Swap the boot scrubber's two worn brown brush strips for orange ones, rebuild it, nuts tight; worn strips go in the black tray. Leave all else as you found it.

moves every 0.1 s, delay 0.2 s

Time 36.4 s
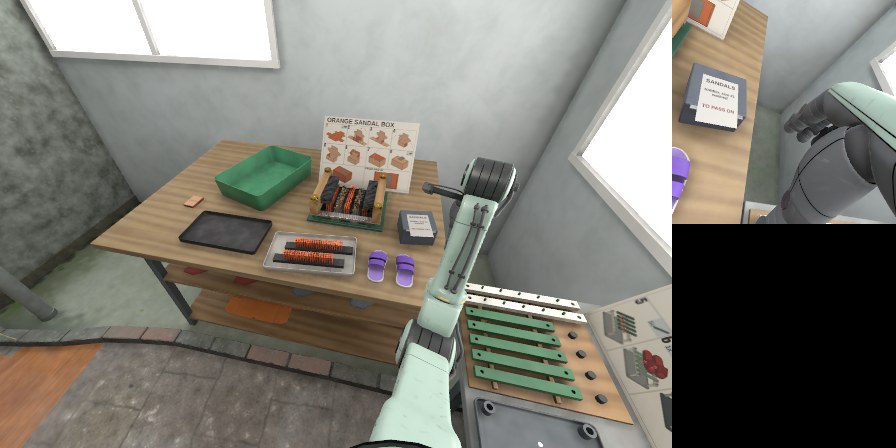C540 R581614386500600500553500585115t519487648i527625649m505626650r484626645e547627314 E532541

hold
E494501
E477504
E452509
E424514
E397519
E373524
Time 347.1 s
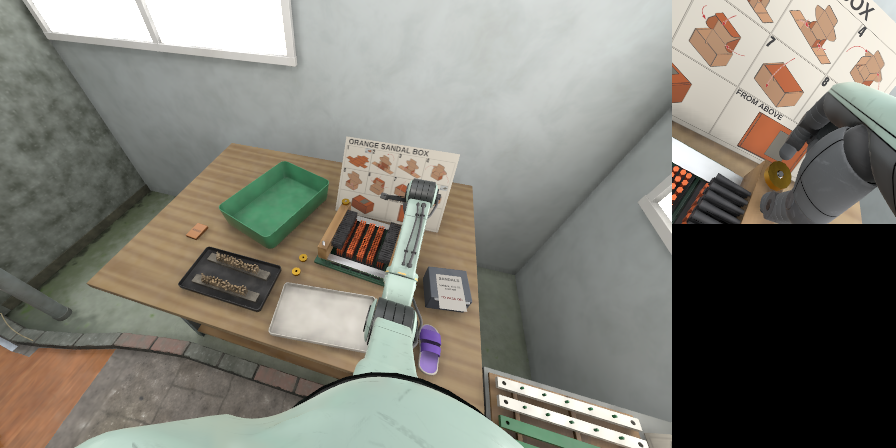C547 R567668421501600504540496592025t519526649i520587650m508553588r487548578e532636311 E528548

R498484500500499500500m500500501
R488480497500498500500t499500500
R471484492499496500500
R456491488499493500500
R448496487499492500500
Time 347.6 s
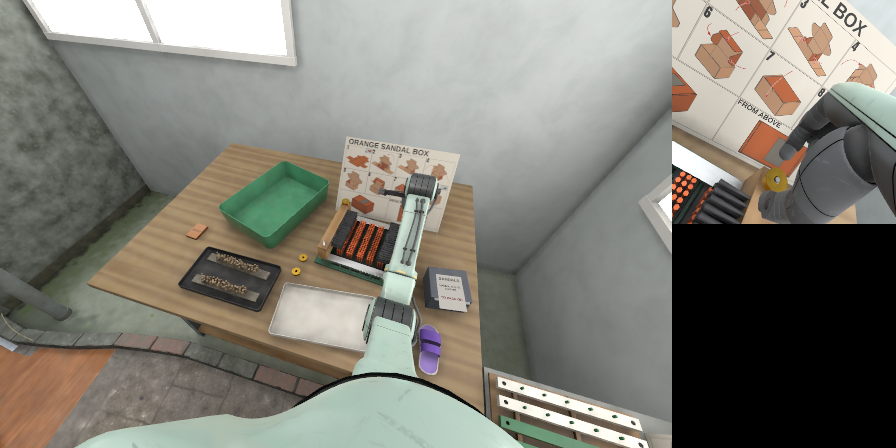C547 R563662420501600503538496592024t520526649i520586650m508552589r487548580e531635311 E528548

R445500486499492500500
R444501485499491500500
R444501485499491501500
R443501485499491501500
R443501485498491501500
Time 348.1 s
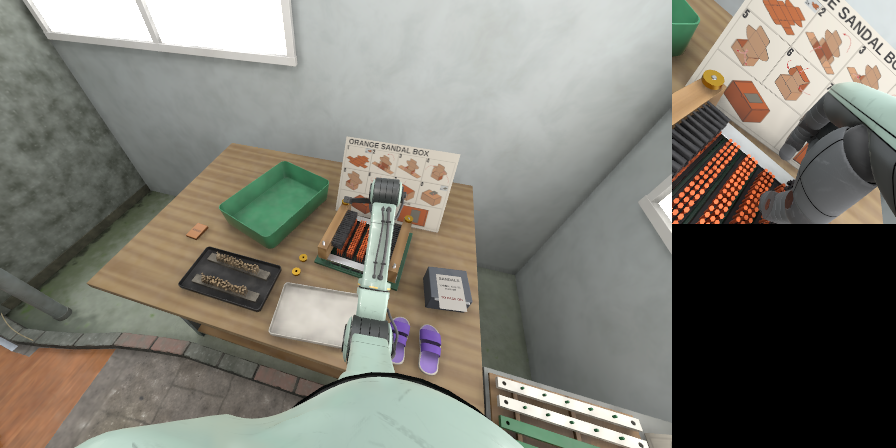C547 R534660412502600503523497597024t520526648i520586650m508552590r487548580e520643305 E528548

R444500486498491501500
R444500486499491501500
R444501485499491500500
R444502485499492500500
R444505486499492501500
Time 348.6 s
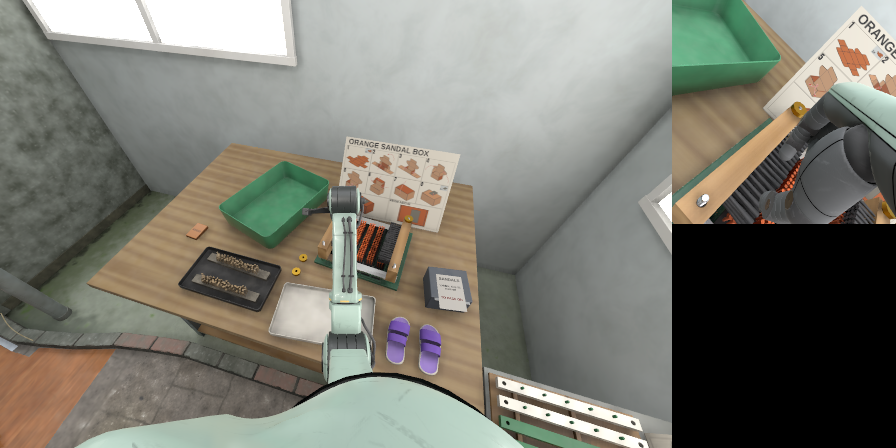C547 R503660403501600502506498600024t520526648i520586650m508552590r487548580e509647299 E528548

R450514487499492501500
R458527489499493501500
R470537492499495501500
R483543496
R493540498500499501500
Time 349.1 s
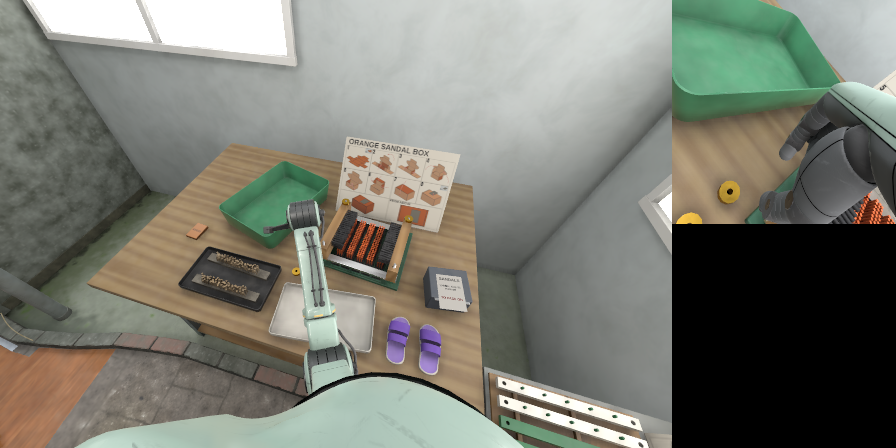C547 R475671396501600500492500600024t520526648i520586650m508552590r487548580e499651291 E528548

R499530499
R501518500
R501508500
hold
hold
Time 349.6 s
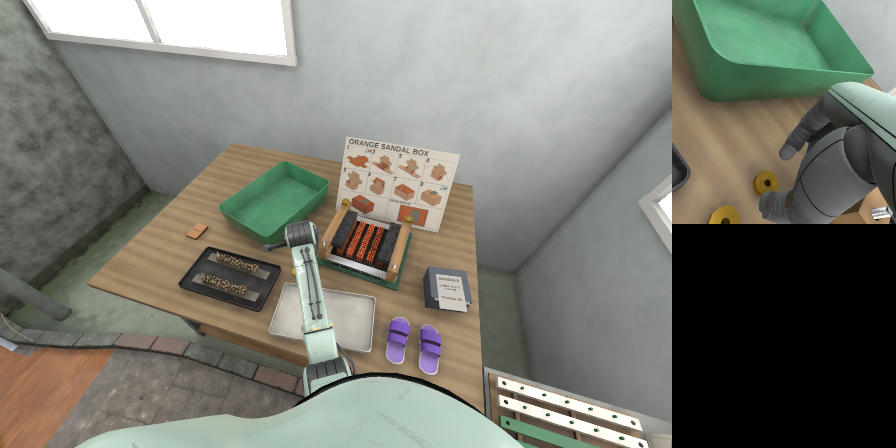C547 R473685395500600500491500600024t520526648i520586650m508552590r487548580e500653286 E528548

hold
R501507500
R501515500
R500517499
R500514500
R500508500
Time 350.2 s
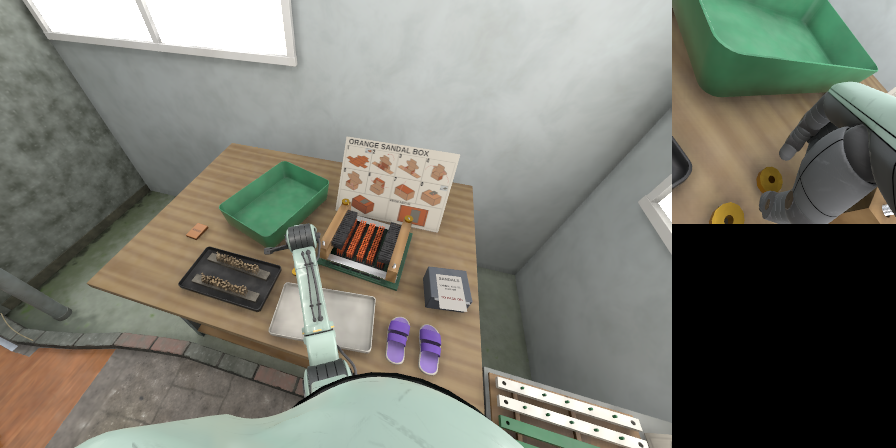C547 R473689395500600500491500600024t520526648i520586650m508552590r487548580e500654285 E528548

hold
hold
Rt500501500i500499500
Rt500504500i500496500
hold
Rt500504500i500495500
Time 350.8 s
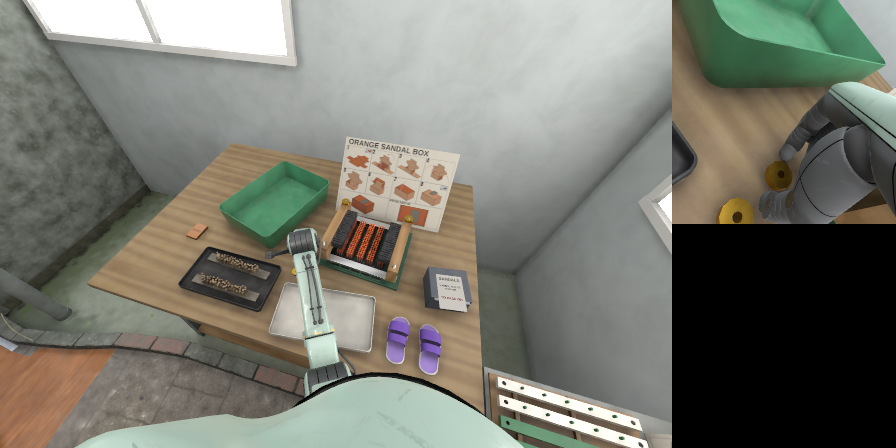C547 R473692395500600500491500600023t520527648i520586650m508552590r487548580e500654284 E528548

Rt499503500i500495500
Rt499503500i500495500
Rt500503500i501495500
Rt500503500i501495500
Rt500504500i500495500
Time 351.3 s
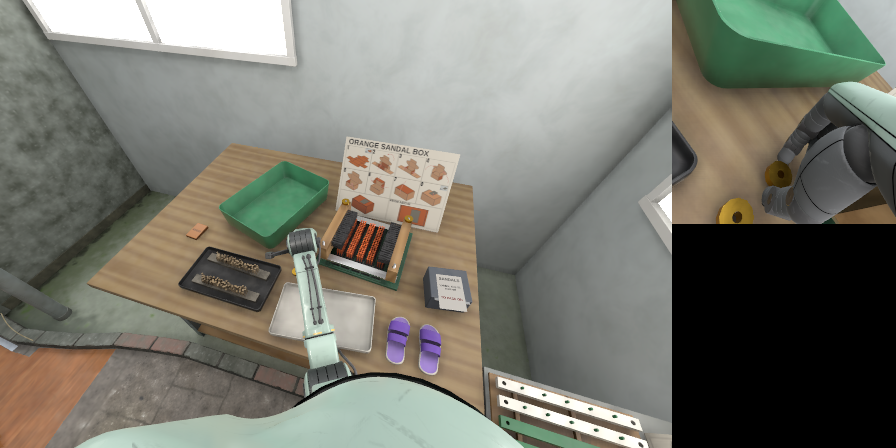C547 R473692395500600500491500600014t519533648i520579650m508552590r487548580e500654284 E528548

Rt500499500i500499500
Rt501505499i501494498m500500499r500500499
Rt501511497i502489496m500499496r500500496
Rt501515496i502485495
Rm500500496r500500496
